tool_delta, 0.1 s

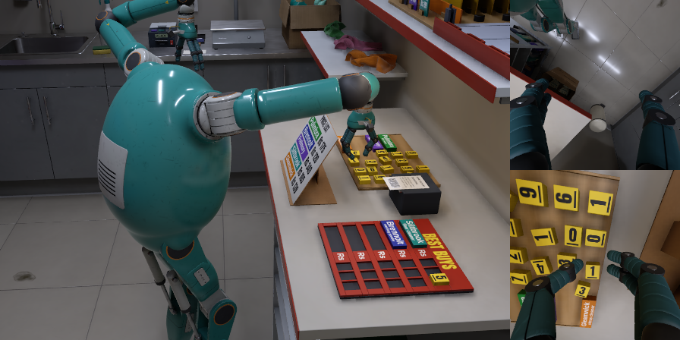R 329 749 1573, 0 100 0, -97 0 -25, 34, tips 0 -26 146, 12 25 147, -12 25 147. L -249 550 1937, -1 100 -1, -62 0 78, 126, tips 0 75 145, 12 -74 147, -12 -74 147. Base. Camera 822, 0 46 89, 100 1 0

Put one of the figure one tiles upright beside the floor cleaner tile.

R467497512501499510501t500501500i500500500m500500500 L500500500500500500500 B500500500
